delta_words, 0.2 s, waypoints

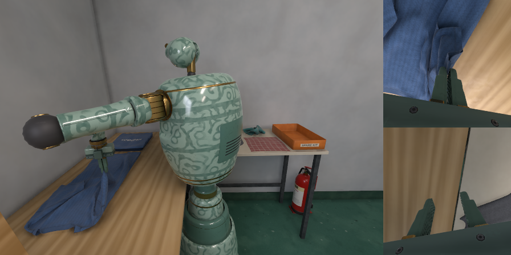R -51 391 1407, -11 98 14, 95 6 31, 43. L -420 426 736, 0 100 0, 98 0 21, 4. Base. Camera 1357, -1 31 95, 100 4 0

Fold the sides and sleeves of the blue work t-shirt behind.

R right 0 L left 38 up 5 near 12 ccw 8 open 2 B500500500
